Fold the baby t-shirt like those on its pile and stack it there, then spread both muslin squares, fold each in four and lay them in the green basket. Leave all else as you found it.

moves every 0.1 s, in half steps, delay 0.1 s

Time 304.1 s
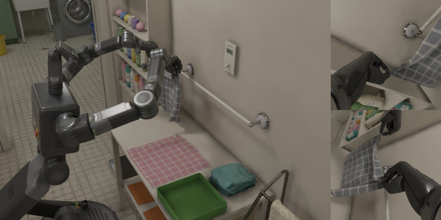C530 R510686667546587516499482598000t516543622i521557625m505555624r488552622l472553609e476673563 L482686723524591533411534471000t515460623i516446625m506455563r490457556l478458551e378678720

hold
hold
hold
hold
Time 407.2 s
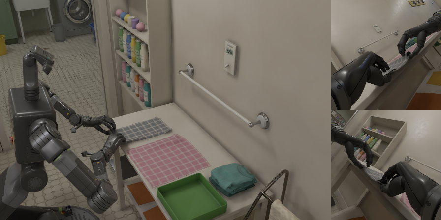C530 R431768630529561573523421557016t515530624i521561625m504562625r488559622l472561609e432747505 L418768656576561478441579517013t515469624i521441626m504441625r488441622l472439609e309724708

R499502496t500503500i500496500m500496500r500495500l500495500 L496502499t500496500i500506500m500505500r500506500l500505500
R499502496t500503500i500496500m500496500r500495500l500495500 L496502501t500496500i500506500m500505500r500506500l500505500
Rt500504500i500495500m500495500r500495500l500495500 L498500500t500496500i500506499m500505500r500506500l500505500
Ri500495500m500495500r500494500l500495500 Lt500496500i500506498m500505499r500505499l501505500
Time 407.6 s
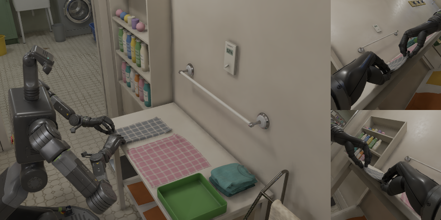C530 R431769629530561573523421557006t516534624i521555625m504556625r487554622l472554609e431747504 L417768656576561478441579517001t515464624i521449626m504448626r487450622l472446609e308724708

Rt499504500i500495500m500495500r500493499l500495500 Lt500495500m500506500l501505500
Rt499505500i500495499m500495500 Lt500494500i500504499
Rt500506500i500494499m500494500 Lt500495500r500501500
Rt500506500m500494500 Lt501484495i499508497m501505497
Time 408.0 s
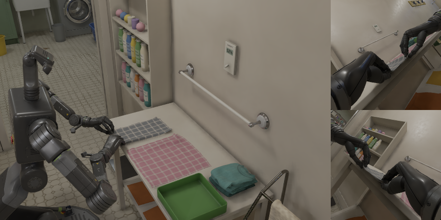C530 R431769629529561573523421557000t515536625i521551626m504552626r487547622l472549609e431747504 L418768656576561478441579517000t515464626i521449626m504451627r487452621l473451609e308724708

Rt500508500m500495499 Lt503472489i498515494m501509495
Rt501513496i499493498m500495497 Lt504464482i497519491m501511493
Rt502526490i498486495m501491495 Lt504465483
Rt504536483i497480491m501488494 Li497519491m501511494
Rt504536483i498481491m502488494
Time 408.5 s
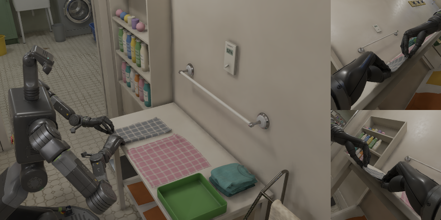C530 R431769629529561573523421557000t515537626i521550626m504550627r487546621l472549609e431747504 L418768656576561478441579517000t516462625i523450626m504451626r487453621l473451609e308724708

Li496520491
Rt504535483m502488493
hold
hold
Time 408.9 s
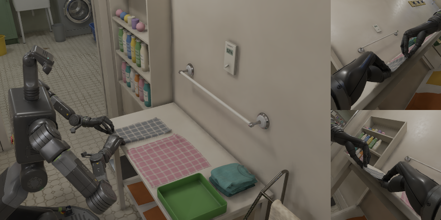C530 R431769629529561573523421557000t516538625i521550626m509551627r487546621l472549609e431747504 L418768656576561478441579517000t515462625i522450626m502453625r487453621l473451609e308724708

R504488501497500504500 L504488503499500504500
R509474504496500509500 L509474504496500509500
R517456508493500515500 L515458507493500515500
R523446509492500519500e548450514 L520446510490500518500
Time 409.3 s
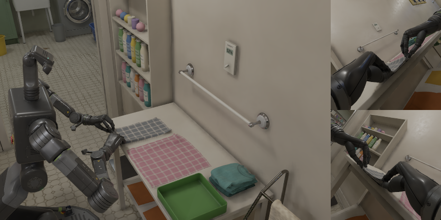C530 R432766630527564572526423558000t516538625i521551626m509551627r487546621l472549609e433746505 L419765656573564477438577515000t515461625i522450626m502453625r487453621l473451609e308722708

R527442510490500520500 L526442514490500520500
R528442512489500522500 L530440514490500520500e523452519
R530448514490500520500 L530446514490500520500
R530452514490500518500 L529450516492500521500
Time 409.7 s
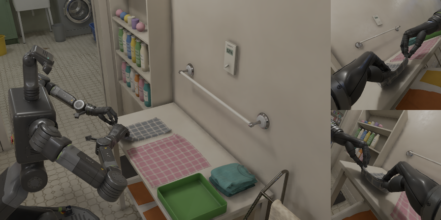C530 R437754632517572567537432564000t516539625i521551626m509551627r487546621l472549609e443735508 L424754659564572472427568510000t515461625i522450626m502453625r487453621l473451609e310715711

R528458512490500518500 L528456514490500520500
R528460512492500519500 L530458514490498518500
R532462515492500519500 L532460515492498517500
R534462515492498519500 L533460517492500517500
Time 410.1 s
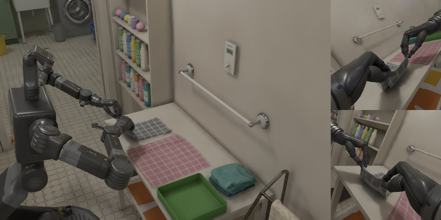C530 R443746635507578562545442568000t516539625i521551626m509551627r487546621l472549609e450723512 L430746662553578467419558506000t515461625i522450626m502453625r487453621l473451609e317704715

R536462516490500518500e527430520 L535460519492500519500
R543462519490500518500e526424524 L543460521490500520500
R552460525489500522500 L554458525489500522500
R561464529489500524500 L561462531489500524500
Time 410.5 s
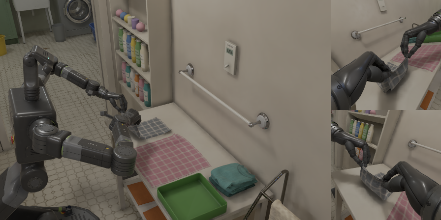C530 R452738641494583556553456572000t516539625i521551626m509551627r487546621l472549609e457705518 L439738667540583460410544502000t516461625i522450626m502453625r487453621l473451609e331682715

R565472532488500526500 L566468536489498524500
R565486532486500526500 L568482539489498524500
R565500532489500524500e504422558 L566498538491500523500e592444458
R563514529490500520500e500444561 L561514533492500521500e585484465
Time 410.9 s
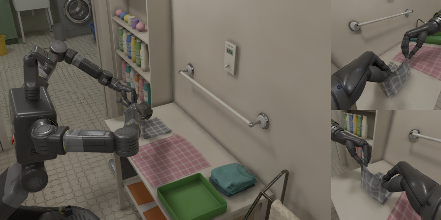C530 R464735647480585549559470575000t516539625i521551626m509551627r487546621l472549609e458693525 L451735674527585454405531499000t516461625i522449626m502454625r487453621l473451609e346666709

R561526529490502518500e500484557 L557530530492500521500e579512474
R555538528492502517500e502532551 L553538529492500517500e574532479
R552546525493500515500e502562549 L552544527493498513500e566548485
R548548522493500513500e498570549 L550544525496498511500e560558488
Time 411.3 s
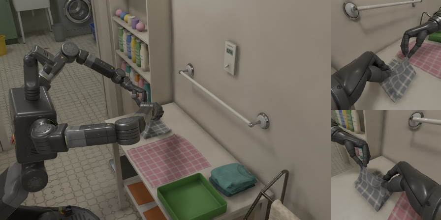C530 R476741653470585544563483576000t516539625i521551626m509551627r487546621l472549609e458688537 L463741680516584449401517498000t516461625i522449626m502454625r487453621l473451609e362666703

R545552522496500511500e493570552 L546548524496500509500e556570487
R545552522496500509500e488566557 L544548523496500507500e552574484
R543552521496500507500e483560562 L542550525496500507500e551580480
R530538514497500505500 L531536519499500506500e539564481
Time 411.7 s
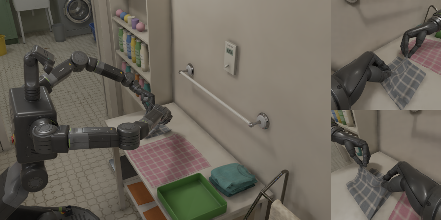C530 R486751658463584541563490577000t516539625i521551626m509551627r487546621l472549609e457701547 L473751685510584446401510498000t516460625i522449626m502454625r487453621l473451609e374679700

R511516504 L512514509500498502500
R501498496500500500500 L500498500500498500500
hold
R499498496
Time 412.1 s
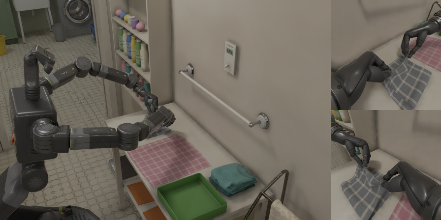C530 R489755660461583540563492577000t516539625i521552626m509552627r487546621l472549609e455706553 L475755687508583445400508497000t516460625i522449626m502454625r487453621l473451609e378686698

hold
hold
hold
hold
hold
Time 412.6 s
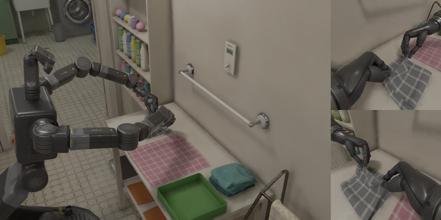C530 R489755660461583540563493577000t516539625i521552626m509552627r487546621l472549609e455706553 L476755687508583445400508497000t516460625i522449626m502454625r487453621l473451609e378686698

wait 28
R516510501 L511510504
R532524505 L524524511e529554479
R536532503 L528532514e532566474
R531528500 L524528513e530562474
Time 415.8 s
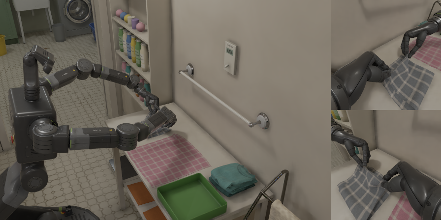C530 R493759661461583540563493577000t516539625i521551626m509551627r487546621l472549609e453710560 L479758688508583445400508497000t516460625i522448626m503454625r487453621l473451609e382694695

R523516497 L514518509
R515510495 L507510508
L501502506
L497500504
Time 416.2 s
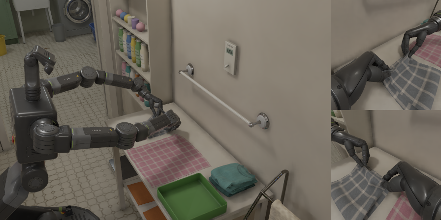C530 R497763662461583540563493577000t517539625i521551626m509551627r487546621l472549609e451712565 L483762690508583445400508497000t516460625i522448626m503454625r487453621l473451609e385699692

hold
hold
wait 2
R493496496 L492498498
R485496501t502533483i498481491m496489494r500501500 L489498496m502507496
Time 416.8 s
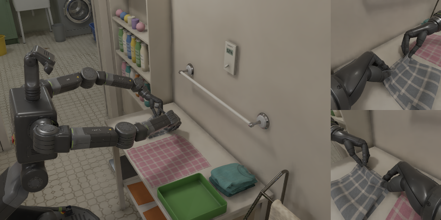C530 R497763662461583540563493577000t517539625i521551626m509551627r487546621l472549609e450713565 L483762690508583445400508497000t516460625i522448626m503454625r487453621l473451609e386700692

R485496501t501524489i499489496m496493496r500505501l499504500 L489496496t501478490i498514494m502501498r500495501l499496501
R492494498t499504496i500502498m498505498r500509500l499511501 Lt500497497i499498499m501490500r499486502l499491501
Rt498490499i500512500m500515499r499520502l500516500 Lt499511500i499488499m500483501r500486500l499484501
R498496498t498488500i499514500m500515500r500514500l501513500 Lt498514500i498491498m501487500l500486500
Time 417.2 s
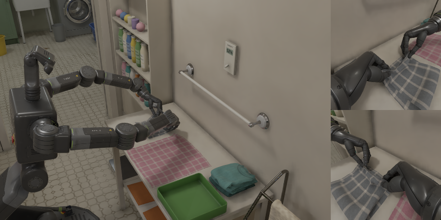C530 R495763662462583540563493577000t517540625i522553626m504551625r487551622l471553610e451713563 L481762690508583445400508497000t517459624i522446626m504451625r487447622l472447610e384698694

Rt498487501i500512499m500511500l501506499 Lt499514501i499489499m501489500r501492499
Rt499495500i500504499m500503500r501502499l501504500 L499496496t499505500i500495500r500495500l501496499
Rt500499500 Lt500501500m500497500
Lt500499500
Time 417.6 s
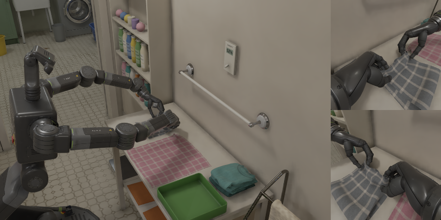C530 R495763662462583540563493577024t515528624i521566625m504566625r488565622l472566609e451713563 L481762689508583445400508497023t515473624i521434625m504435625r488435622l472433610e384699694

R502496500503500496500 L502496498503500496500
R508494502504500493500 L508496502504500493500
R513494505507500487500 L513494505507500487500
R515494507508500483500 L517494508508500483500
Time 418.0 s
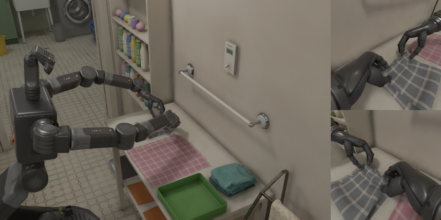C530 R496763663463584541563490577023t515528624i521566625m504565625r488566622l473568610e451713564 L483762690510584446401510497023t515472624i521434625m504434625r487434622l473432609e384699693

R517492508510500482500 L518492510510500482500
R519488508510500480500 L519488508510500480500
R517480506511500478500 L517480506511500478500
R510472502511500478500 L509474504511500478500
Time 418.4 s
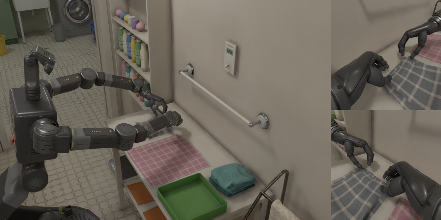C530 R501762665474585546561477576023t515528624i521566625m504565625r488566622l473568610e450714565 L487761692521585452403523498023t515472624i521434625m504434625r487434622l473432609e384702693

R499460496511502478500 L496462499511500478500
R486456491510502480500e521482447 L485454495510500480500
R484466490507500487500e514484464 L485466495507500487500
Re504496491 L493484494
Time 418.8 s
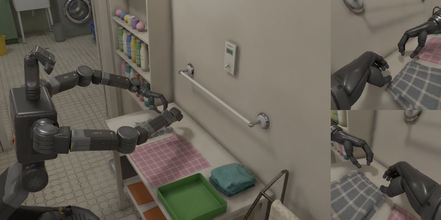C530 R502755666488584552557462573023t515528624i521566625m504565625r488566622l473568610e453713557 L488755693534584458407538501023t515472624i521434625m504434625r487434622l473432609e378699699

L498498498
hold
hold
hold
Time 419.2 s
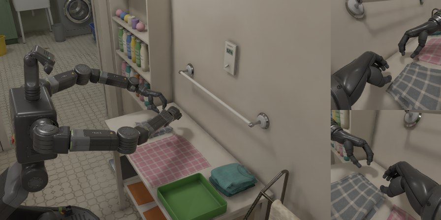C530 R501754665489584553556461573023t515528624i521566625m504565625r488566622l473568610e454712555 L488753693536584459408540501023t515472624i521434625m504434625r487434622l473432609e376698700

hold
R495496497 L495496495
R493494496 L495496495
hold
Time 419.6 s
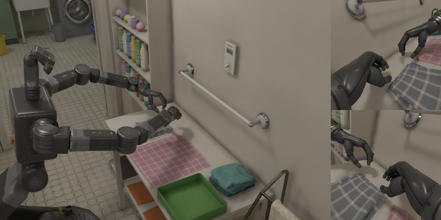C530 R501753665489584553556461573023t515528624i521566625m504565625r488566622l473568610e454712555 L487753693536584459408540501023t515472624i521434625m504434625r487434622l473432609e376698700

hold
R498498498
hold
R495496497t500499500i500501500m500501500r500501500l500502500 L496496497t500501500i500499500m500499500r500498500l500499500
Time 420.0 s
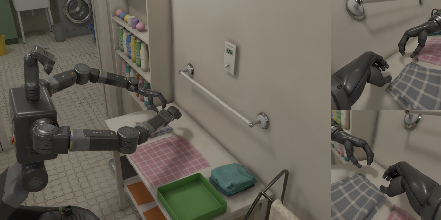C530 R501753665489584553556461573023t515528624i521566625m504565625r488566622l473568610e454711554 L487753692536584459408540501023t515472624i521434625m504434625r487434622l473432609e375698701

R484494490495498497500 L484494489510496500500
R471492482489496496500t500497500i500502500m500503500r500503500l500503500 L470490479518490502500t500502500i500498500m500498500r500498500l500497500
R464490476487496495500 L461486473524488501500t500502500l500498500
R464492476486496497500t500497500i500503500m500503500r500503500l500503500e511444484 L461490473524490501500t500503500i500498500m500498500r500498500l500497500
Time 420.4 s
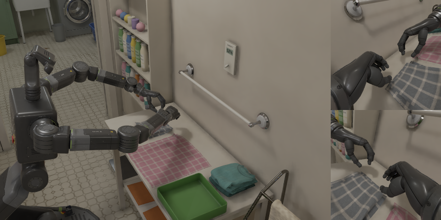C530 R498753664490586550554463575025t515527624i521567625m504567625r488567622l473570610e456707552 L484752691536587466408539501025t515473624i521433625m504433625r487432622l473431609e372693703

R466494479486496497500e508442491 L461494473524490503500
R465496481484498497500t500497500i500503500m500503500r500503500l500503500e503446495 L463496472523490505500t500503500i500497500m500497500r500497500l500497500
R465496481485498495500e501450496 L463496472521490506500
R465496481487496495500t500498500i500502500e500452502 L461498470516492510500t500502500i500497500m500497500r500497500l500498500
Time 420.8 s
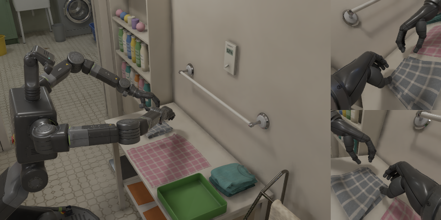C530 R491752659491591541551469580032t515524624i521570625m504570625r488571622l473573610e457695549 L476751686537591484407538500030t515476624i521431625m504431625r487430622l472428609e368679704

R465498482486496497500e498456502 L461502470516492513500e519434465
R465500482488496498500t500498500i500501500m500501500r500501500l500501500e495460503 L463502470516492513500t500503500i500498500m500498500r500498500l500498500e512450470
R467502483489496496500e496468501 L465506472516492513500l500498500e511466478
R467502483489496496500i500502500m500502500r500502500l500502500e498480500 L467506473513494515500i500499500m500498500r500498500l500498500e510478484
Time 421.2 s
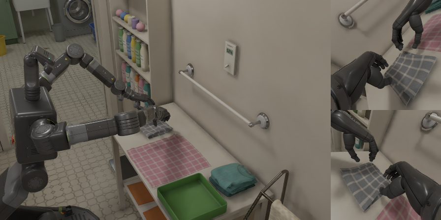C530 R484752655493595532548475584036t515522624i521572625m504572625r488572622l473574610e457685549 L468752681531595497405530498036t515478624i521428625m504428625r487427622l472426609e370666699

R466508485488498498500e498488500 L470508475507504514500e504488491
R468508485488498498500t500498500m500502500r500502500l500502500 L476506479498514512500t501501500i500499500l500498500e498496500
R468510487489496496500 L477510481494518511500l500499500e495500503
R468512487489496496500i500501500m500501500r500501500l500502500 L479512483492518511500t500502500i500498500m500499500r500499500l500499500e497504504
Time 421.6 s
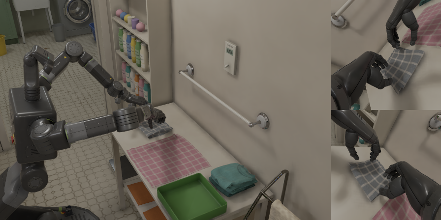C530 R478754652495597523546482587040t514520624i521574625m504574625r488575622l472577610e456680548 L461754676521598500402521503039t515480624i521426625m504426625r487425622l472423609e370663698

R470514486491498496500m500501500 L483512484494518509500e499508504
R474512486490498498500 L489508485494516509500e502508502
R480508490492498498500 L490506488494514507500e504508501
R489502496 Le505500497
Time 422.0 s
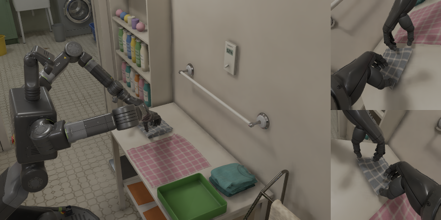C530 R473757649497599517544486589041t514519624i521575625m504575625r488575622l472578610e456679549 L458757673514599494402515513042t515482624i521425625m504425625r487424622l472423609e369664698

L498498498
hold
hold
hold
